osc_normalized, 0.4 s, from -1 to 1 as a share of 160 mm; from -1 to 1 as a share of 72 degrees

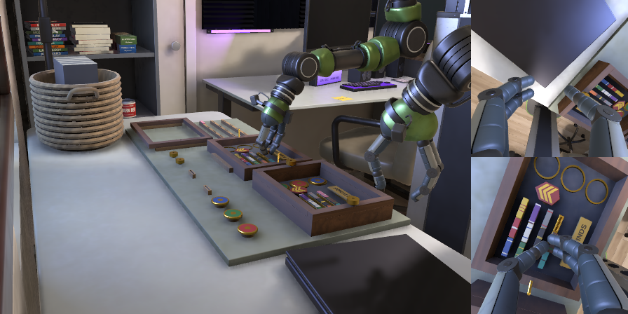R 357 -377 806, -10 -29 -95, -99 -6 12, 0, tips 0 -9 145, 12 6 146, -12 10 148. L 564 66 889, -1 0 -100, 8 -100 0, 47, tips 0 32 145, 12 -32 147, -12 -32 147. Base. Camera 1313 333 1196, -72 -61 -33, -66 75 2

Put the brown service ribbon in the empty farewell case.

[-0.002, 0.000, -0.039, -0.014, 0.008, -0.009, 1.00, 0.000, 0.000, 0.000, 0.000, 0.000, 0.000, 0.000, 0.000, 0.000, 0.000, 0.000, 0.000, 0.000, 0.000, 0.000, 0.26, 0.000, 0.000, 0.000, 0.000, 0.000, 0.000, 0.000, 0.000, 0.000, 0.000, 0.000, 0.000]
